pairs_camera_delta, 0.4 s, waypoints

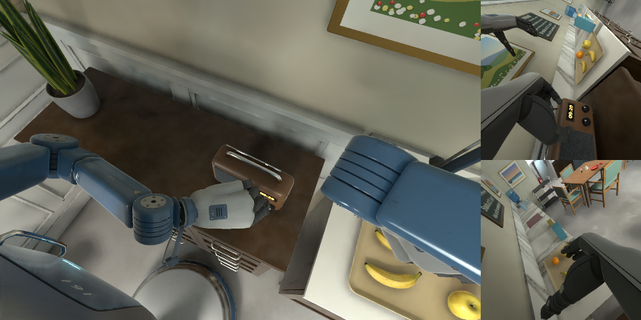R 371 82 429, 69 -20 70, 37 92 -10, 136, tips 21 -16 175, 30 148 177, 6 149 178, -18 150 173, -40 147 146. L 24 119 705, 36 -9 93, -93 2 36, 43, tips 21 -22 177, 22 -110 178, 9 -62 105, -14 -57 94, -31 -55 85. Camera 1795, 1 -46 -89

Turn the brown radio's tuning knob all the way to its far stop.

R: position x=+0 y=+0 z=+0 rotation rx=+0.1 ry=+0.0 rz=-0.1 | L: position x=+19 y=+53 z=+39 rotation rx=+19.7 ry=-6.8 rz=+15.5 grip=-1 thumb thumb_x=+0 thumb_y=+0 thumb_z=-1 index index_x=+0 index_y=+0 index_z=+0 middle middle_x=+0 middle_y=+0 middle_z=-1 ring ring_x=+0 ring_y=+0 ring_z=+0 little little_x=+0 little_y=+0 little_z=+0
